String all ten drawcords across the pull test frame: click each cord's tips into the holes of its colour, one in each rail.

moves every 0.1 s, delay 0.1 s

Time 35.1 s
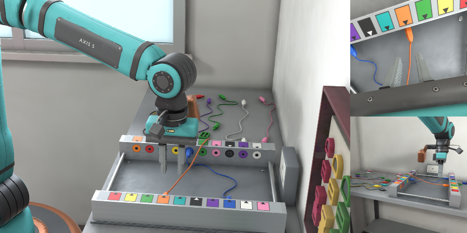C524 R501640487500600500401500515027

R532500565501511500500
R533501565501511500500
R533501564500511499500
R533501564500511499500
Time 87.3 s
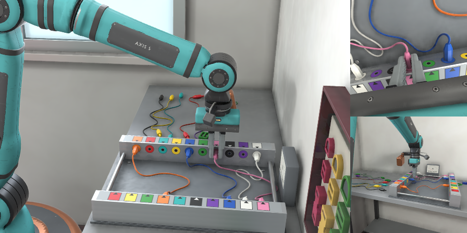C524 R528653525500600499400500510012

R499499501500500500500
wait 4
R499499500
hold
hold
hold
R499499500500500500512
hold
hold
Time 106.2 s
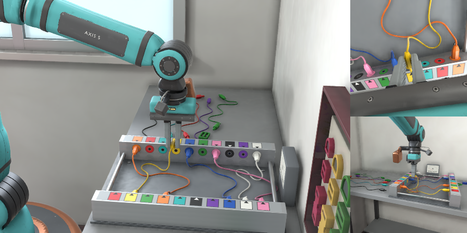C524 R500645521500600501400500510012

R501521508
R500509508
R499503505
hold
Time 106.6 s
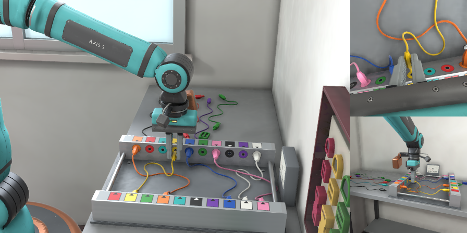C524 R500652523500600500401500510012

hold
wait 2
R500499501
R500499504
R500499506
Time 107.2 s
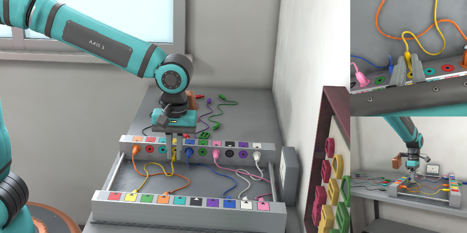C524 R500653523500600500401500510012

R500499508
R500499508
R500499508
R500499508
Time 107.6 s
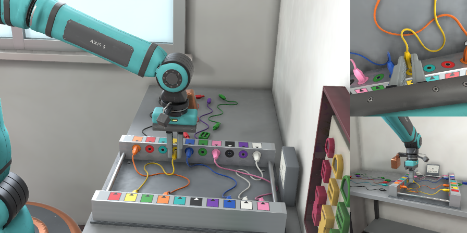C524 R501653525500600500401500510012

R500499509
R500499509
R500499509
R500500510
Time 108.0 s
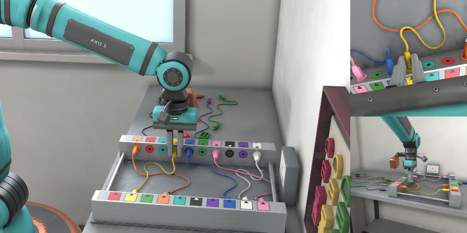C524 R501653527500600500401500510012

R500500510
R500500510
R499499501
hold
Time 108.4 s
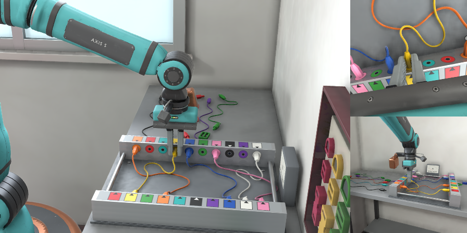C524 R501653528500600499401500511012

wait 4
R499499501500500500500
hold
hold
hold
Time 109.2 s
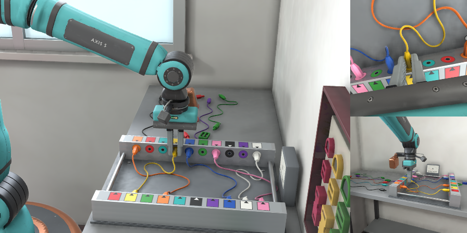C524 R501653528500600500401500510012

hold
R499499500
hold
hold
R499499500500500500512
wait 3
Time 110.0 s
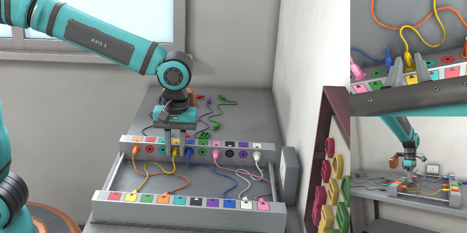C524 R501653528500600500401500511024

R499497500
R500489498
R500478498501500499503
R500466501
R499460509
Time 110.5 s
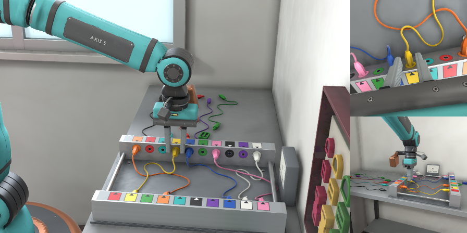C524 R501649527500600500401500510027

R498470528500500500500
R496486548
R495502563
R493510570
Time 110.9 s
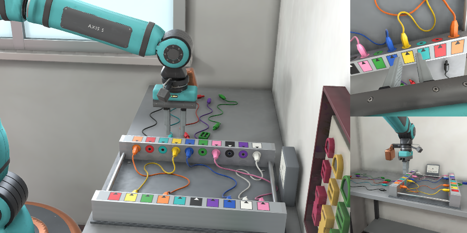C524 R501641537500600500401500510027

R492515572500500500500
R491517570
R492517559
R493514545
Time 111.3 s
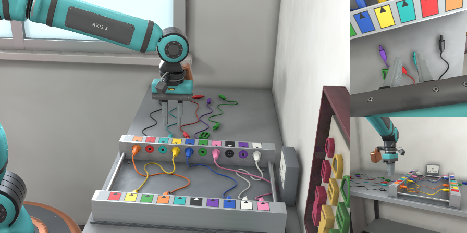C524 R498645559500600499401500511027

R496509527
hold
R498501504
hold
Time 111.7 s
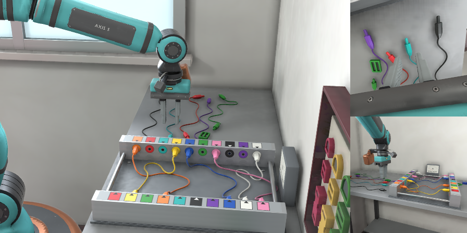C524 R497649568500600500401500511027

hold
hold
R499506499
R499515498
R499526498
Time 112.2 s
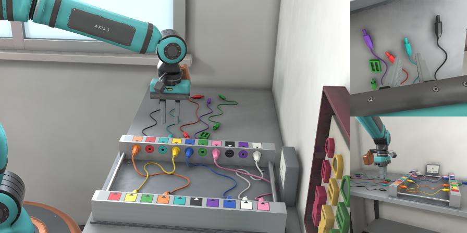C524 R497649568500600500401500511027

R499531498
R499529499
R499522499
R500513499
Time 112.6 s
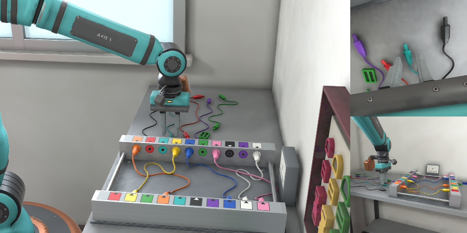C524 R497659568500600500401500511027

hold
hold
R499499500500500500473
hold
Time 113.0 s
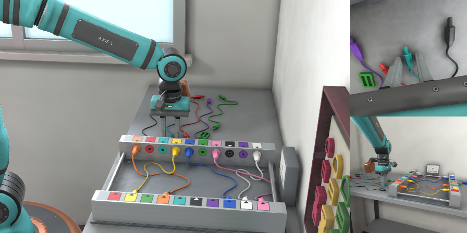C524 R497662568500600500401500511026

hold
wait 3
R499490500
R499480499
R498462497
